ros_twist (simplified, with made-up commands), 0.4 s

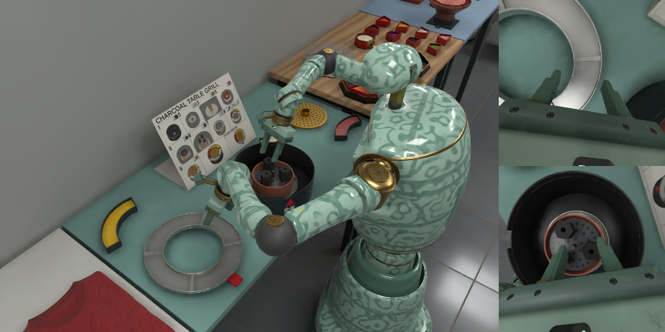R 465 52 139, 16 34 -93, 92 -40 1, 49. L 532 326 79, 37 0 -93, 2 -100 0, 68. Base. Camera 18 1128 1130, 32 -67 -67, -90 -44 0

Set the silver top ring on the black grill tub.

right_twist: {linear: {x: 0.054, y: -0.176, z: 0.026}, angular: {x: 0.01, y: 0.00, z: -0.70}}
right_gripper: {position: 0.049}
left_twist: {linear: {x: -0.013, y: -0.028, z: -0.020}, angular: {x: 0.00, y: 0.02, z: -0.11}}
left_gripper: {position: 0.081}
cmd_vel: {linear: {x: 0.000, y: 0.000}, angular: {z: 0.000}}
